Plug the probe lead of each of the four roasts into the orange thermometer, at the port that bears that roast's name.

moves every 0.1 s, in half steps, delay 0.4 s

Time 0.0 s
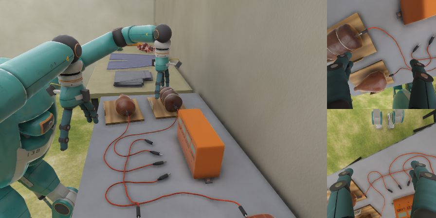C526 R440586386500600500524500597126t500425646i512574647m488574647e423541314 L501586473501600500477500403126t500575645i512426647m488426647e449540526

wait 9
R500496500t500501500i500499500m500499500 L500498500
R504474498t500509500i500491500m500491500 L500482500
R512450491500496500500t500512500i500488500m500488500 L500464500
R537442474500488500500t500511500i500489500m500489500 L500450500
R562450455500482500500t500508499i500490499m500490499e486484493 L500444500
R577470444500478500500t500507500i500489500m500489500e484484491 L502452500
R581488442500476500500t500506500i500489500m500489500e486486493 L500464500
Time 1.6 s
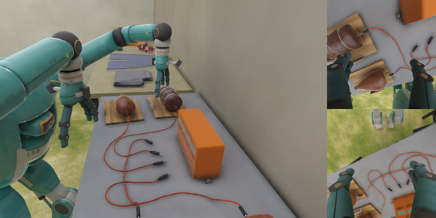C526 R440583386500600500523500597121t500430646i512568647m488568647e423540314 L501583473501600499477500403126t500575645i512426647m488426647e449540526

R568500451498480500500t500506500i500489500m500489500e494496496 L500482500
R548500466498484498500t500507500i500496500m500496500
R525502483t500508500i500496500m500496500
Ri500500499m500500499
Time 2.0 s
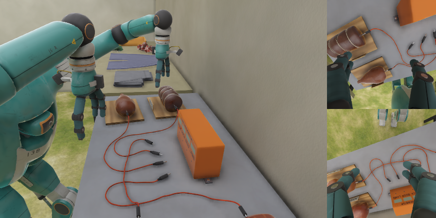C526 R454574377500600501510499600096t500441646i512555647m488555647e420536313 L501573473501600499477500403126t500575645i512426647m488426647e449537524

Rt500502500i500494500m500494500
Ri500498500m500498500
Rt500501500i500497500m500497500
Rt500512500i500492500m500492500
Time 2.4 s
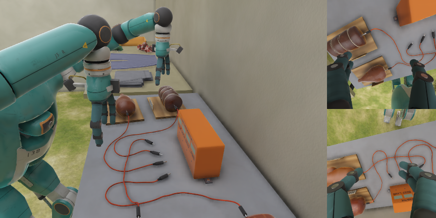C526 R463574370500600500500500600081t500449646i512547647m488547647e420537313 L501571473501600499477500403126t500575645i512426647m488426647e450536523

Rt500502500i500499500m500499500 B498505506
Rt500500499i500503500m500503500 B496512516
Ri500505500m500505500 B493520527
B490526535
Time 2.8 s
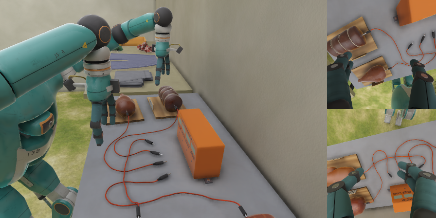C526 R463574370500600500500500600076t500451646i512544647m488544647e420537313 L501571473501600499477500403126t500575645i512426647m488426647e450536523

B489529538
B490528536
B491524531
B494517523
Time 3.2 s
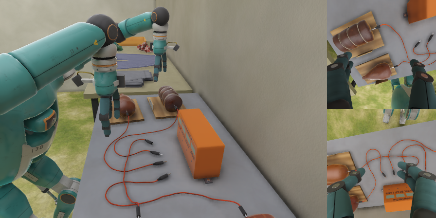C526 R465574383500600500494500600074t500453645i512545647m488545647e424537320 L497571487501600500482500402126t500575645i512426647m488426647e445536532

B497509513
hold
hold
R500500498
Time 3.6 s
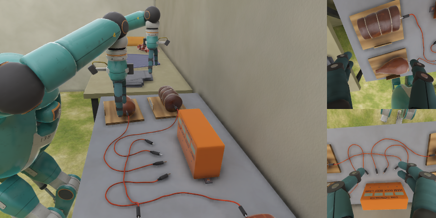C526 R467574407500600500484500599075t500453645i512545647m488545647e433537341 L488571514501600499493499400126t500575645i512426647m488426647e431536554

hold
hold
hold
hold
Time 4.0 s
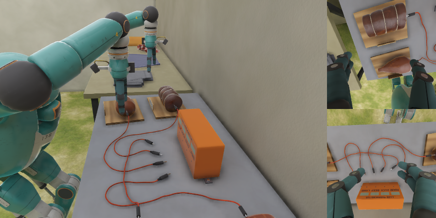C526 R467574409500600500483500599075t500453645i512545647m488545647e435537345 L487571517501600500494500400126t500575645i512426647m488426647e428536558

R513518496500498500500t500506496i500495495m500495495
R530538490500496500500t500511491i500488486m500488486
R546560484500492500500t500513485i500487485m500487485
R557572479500490500500t500511488i500489489m500489489
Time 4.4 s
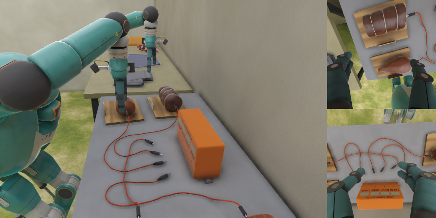C526 R467574410500600500483500599075t500453645i512545647m488545647e435537345 L487571517501600500494500400126t500575645i512426647m488426647e428536558

R561580478500490500500t500507492i500490495m500490495
R563584478500490500500t500504497i500490498m500490498e514540502
R563584478500490500500t500502499i500494499m500494499e515540506
R561584478500492498500t500504501i500495500m500495500e517542508
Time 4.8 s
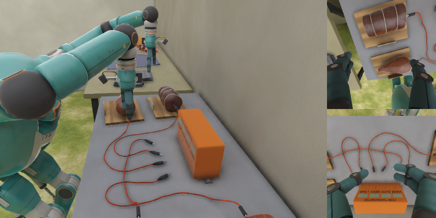C526 R475583407500600500479500598050t500465634i512532633m488532633e437541345 L487571517501600500494500400126t500575645i512426647m488426647e428536558

R553584481500492498500t500506501i500497500m500497500e513540508
R542582485500494500500t500504500i500499500m500499500
R525562491500496498500t500507497i500497498m500497498
R511544495t500502500i500499500m500499500
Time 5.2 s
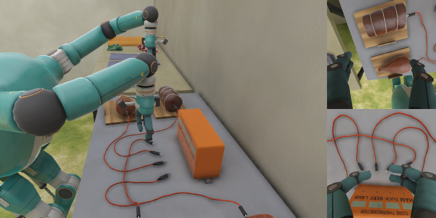C526 R489601403499600500471500596035t500471629i512523630m488523630e440551345 L487571517501600500494500400126t500575645i512426647m488426647e428536558

R502522500t500504499i500496499m500496499
R500508502t500501501i500500501m500500501
Rt500502500i500498500m500498500
Rt500500501i500502501m500502501
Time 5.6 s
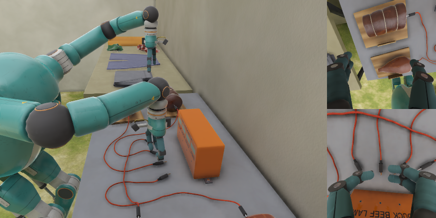C526 R496617400500600500468500595025t500478628i512520630m488520630e443559347 L487571517501600500494500400126t500575645i512426647m488426647e428536558

R500502500t500502501i500499501m500499501
R500516500500498500500t500501500i500499500m500499500
R500532500i500499500m500499500
R500538500t500501500
R500532502
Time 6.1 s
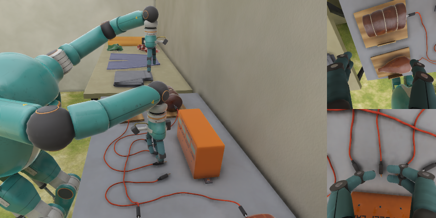C526 R496619400500600501468500595022t500480629i512518630m488518630e443561347 L487571517501600500494500400126t500575645i512426647m488426647e428536558

R500526500
R500520500
R500512500
hold
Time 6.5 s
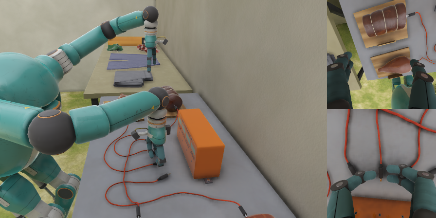C526 R497625400500600501467500594020t500481629i512518630m488518630e443563347 L487571517501600500494500400126t500575645i512426647m488426647e428536558

hold
Rt500504500i500495500m500495500
hold
Rt500504500m500495500
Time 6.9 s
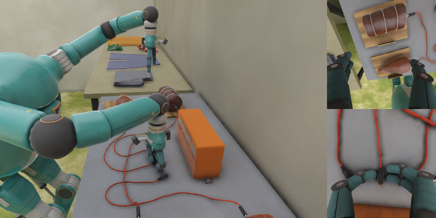C526 R497629400500600501467500594020t500481629i512518630m488518630e443566347 L487571517501600500494500400126t500575645i512426647m488426647e428536558

Rt500503500i500495500m500495500
Rt500503500i500495500m500495500
Rt500503500m500495500
Rt500498500i500495500m500501500
Rt500500499i500499499m500499499
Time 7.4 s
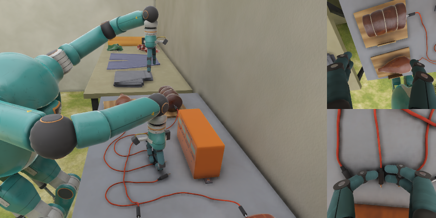C526 R497629400500600501467500594012t500485629i512514630m488514630e443566347 L487571517501600500494500400126t500575645i512426647m488426647e428536558

Rt500503497i500498498m500497498
Rt500507497i500498498m500495498
Rt500507497i500497498m500495498
Ri500496498m500495498
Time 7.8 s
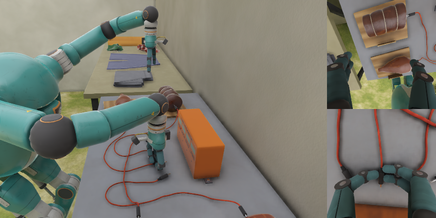C526 R496629400500600501467500594008t500485630i512509631m488511631e443566347 L487571517501600500494500400126t500575645i512426647m488426647e428536558

hold
R500500500i500495498
hold
R500488500t500509495i500492496m500492496
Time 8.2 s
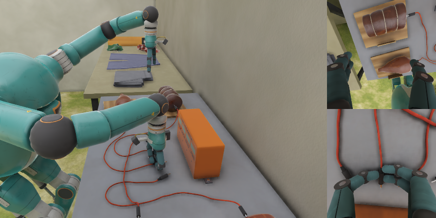C526 R496629400500600501467500594005t500487629i512509630m488510630e443566347 L487571517501600500494500400126t500575645i512426647m488426647e428536558

R500470498t500513492i500489494m500488494
R509452491500504500500e500472502
R523442475500510500500t500513492e499464504
R539454461500516500500e503476508
R554480455500520500500i500489494m500488493
R555504465498518502500t500514491
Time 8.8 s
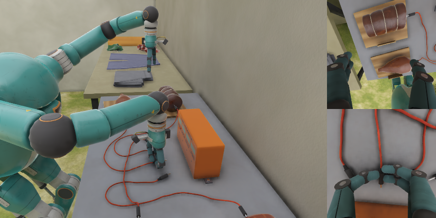C526 R496626400500600500467500594004t500488629i512508630m488510630e443564347 L487571517501600500494500400126t500575645i512426647m488426647e428536558

R550512484498510500500
R534510498
R514506500
hold
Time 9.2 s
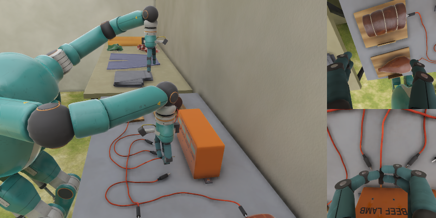C526 R504617393500600501477499597004t500488629i512508630m488510630e444560349 L487571517501600500494500400126t500575645i512426647m488426647e428536558

hold
hold
R510500501500498500500
R520500501500496500500
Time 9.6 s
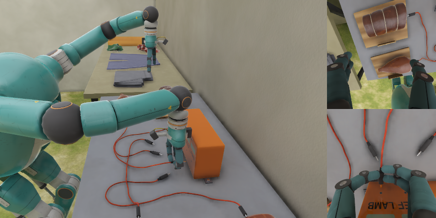C526 R512619391500600500482500598003t500488629i512508630m488510630e446562354 L487571517501600500494500400126t500575645i512426647m488426647e428536558

R520498503
R516498504
R512500502
R510502501
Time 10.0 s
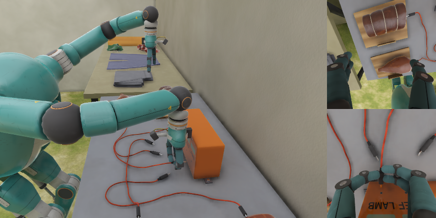C526 R513619391500600500481500598003t500488629i512508630m488510630e447562357 L487571517501600500494500400126t500575645i512426647m488426647e428536558

R506500501
hold
R502500500
hold
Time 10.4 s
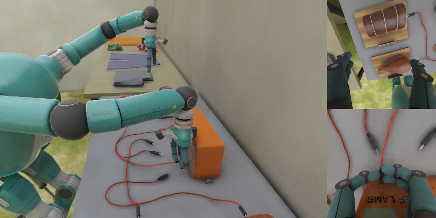C526 R516619391500600500480500598003t500488629i512508630m488510630e448562360 L487571517501600500494500400126t500575645i512426647m488426647e428536558

hold
R508500501
R516500502
R520500503
R520500503
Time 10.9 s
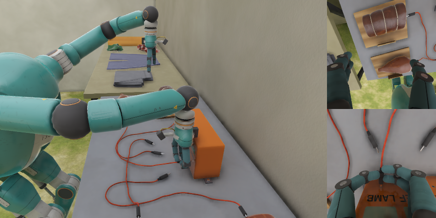C526 R517619391500600500480500598003t500488629i512508630m488510630e449563361 L487571517501600500494500400126t500575645i512426647m488426647e428536558

hold
hold
hold
hold
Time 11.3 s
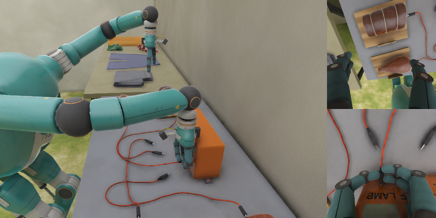C526 R519619391499600500480500598003t500489629i512508630m488510630e450563364 L487571517501600500494500400126t500575645i512426647m488426647e428536558

R512500502
R514500502
R514500502
hold
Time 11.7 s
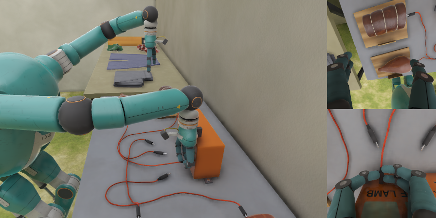C526 R520619391500600500480500598003t500489629i512508630m488510630e450563366 L487571517501600500494500400126t500575645i512426647m488426647e428536558

hold
R508500501
R504500501
R500500500
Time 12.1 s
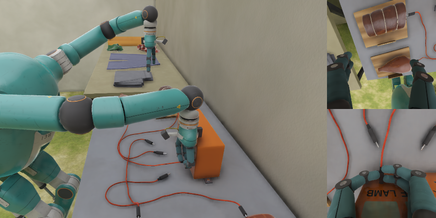C526 R520619391499600500480500598003t500489629i512508630m488510630e451563367 L486571517501600500494500400126t500575645i512426647m488426647e428536558

R498500500
R498500500
hold
hold
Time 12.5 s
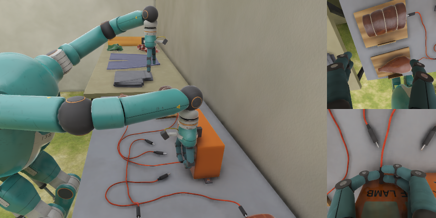C526 R520619391500600500480500598003t500489629i512508630m488510630e450563366 L487571517501600500494500400126t500575645i512426647m488426647e428536558

hold
hold
R498500500
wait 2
R500500500
R504500501
Rt500509494i500494496m500492495
Rt500501499i500502499m500500499
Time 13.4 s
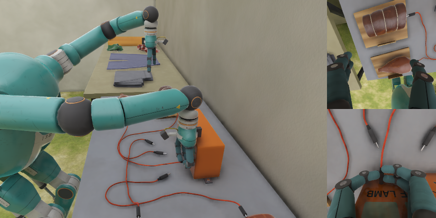C526 R520619391500600500480500598003t500489629i512508630m488510630e450563364 L487571517501600500494500400126t500575645i512426647m488426647e428536558

Rt500495501i500508500m500506500
Rt500494501i500508500m500507500
Rt500494501i500507501m500506500
Ri500503501m500503500
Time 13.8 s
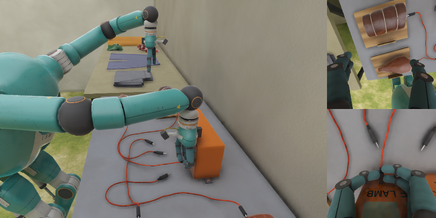C526 R520619391500600500480500598003t500488629i512508630m488510630e450563365 L487571517501600500494500400126t500575645i512426647m488426647e428536558

Rt500499500
R498498500
R494482499
R488464498t500497500i500503500m500503500
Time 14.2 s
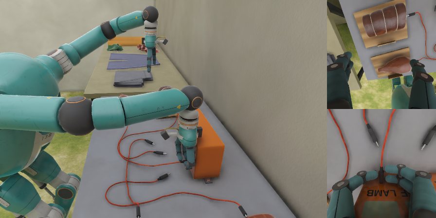C526 R520619391500600500480500598016t500483630i512516630m488516631e450563365 L487571517501600500494500400126t500575645i512426647m488426647e428536558

R481456506502502500500
R474460515502508500500
R463474534500518500500e491476479
R455488551500526500500
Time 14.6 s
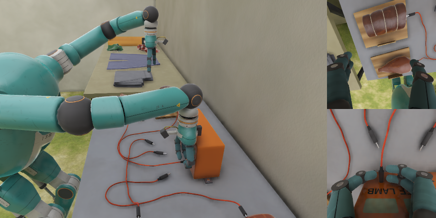C526 R520617391500600500480500598018t500482630i512517631m488517630e450562365 L487571517501600500494500400126t500575645i512426647m488426647e428536558

R450496560500530500500
R447504564500532502500
R450512562500530500500
R452522560502524500500
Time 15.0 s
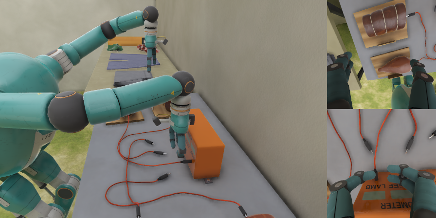C526 R513609397500600500489500599024t500479630i512520631m488520631e448558360 L487571517501600500494500400126t500575645i512426647m488426647e428536558

R464528544502514500500
R479526525500506502500
R490516513
hold
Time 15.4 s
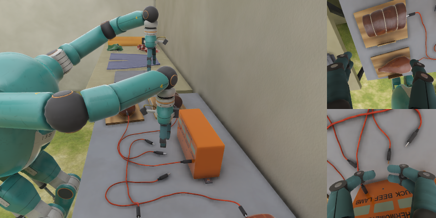C526 R502611410501600500511500599024t500479630i512520631m488520631e447557358 L487571517501600500494500400126t500575645i512426647m488426647e428536558

hold
hold
hold
hold
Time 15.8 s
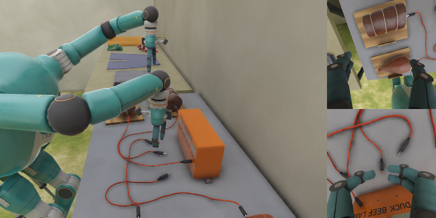C526 R497615415500600500516500599024t500479630i512520631m488520631e448559359 L487571517501600500494500400126t500575645i512426647m488426647e428536558

R502500500
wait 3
R500516500t500503499i500499499m500499499e498498498
R498534500t500505499i500497499m500497499e500506498
R498542500t500502500i500499500m500499500e501520496
R498542502t500502499i500498499m500498499
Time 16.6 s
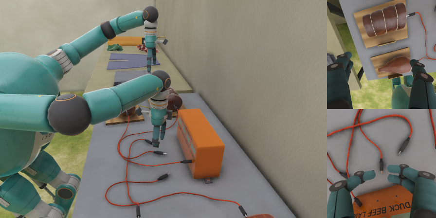C526 R497615415500600500516500599024t500479630i512520631m488520631e448559359 L487571517501600500494500400126t500575645i512426647m488426647e428536558

R498536502500498498500t500499501i500500501m500500501
R498528500
R500522498500500500500m500500501
R500518500t500499500
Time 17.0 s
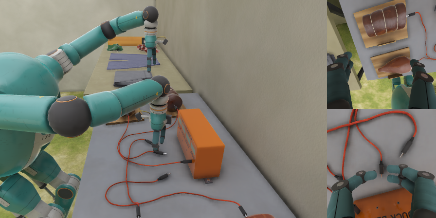C526 R497621415500600500516500599019t500483629i512518630m488518630e448561359 L487571517501600500494500400126t500575645i512426647m488426647e428536558

R500510500
hold
Rt500504500i500496500m500496500
Rt500505500i500495500m500495500
